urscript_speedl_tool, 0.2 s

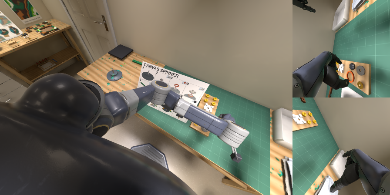R 614 405 57, 38 91 -17, 41 0 91, 72, tips 15 -12 123, 15 105 124, 6 44 75, -10 40 66, -21 39 60. L 386 541 170, -9 91 41, -98 0 -19, 37, tips 15 -11 124, 15 -82 125, 6 -44 74, -10 -40 66, -21 -39 60. Base. Head 34 57. Camera 677, 0 84 54, 100 0 0

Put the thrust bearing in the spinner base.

speedl(in_tool([0.000, 0.000, 0.000, 0.00, 0.00, 0.00]), a=5) # right
rq_move(64) # right
set_thumb([0.000, 0.000, 0.000]) # right
set_index([0.000, 0.000, 0.000]) # right
set_middle([0.000, 0.000, 0.000]) # right
set_ring([0.000, 0.000, 0.000]) # right
set_little([0.000, 0.000, 0.000]) # right
speedl(in_tool([0.078, 0.002, 0.175, 0.00, 0.00, 0.00]), a=5) # left
rq_move(155) # left
set_thumb([0.000, 0.000, 0.000]) # left
set_index([0.000, 0.000, 0.000]) # left
set_middle([0.000, 0.000, 0.000]) # left
set_ring([0.000, 0.000, 0.000]) # left
set_little([0.000, 0.000, 0.000]) # left
set_base([0.000, 0.000, 0.00])
set_head([0.00, 0.00])
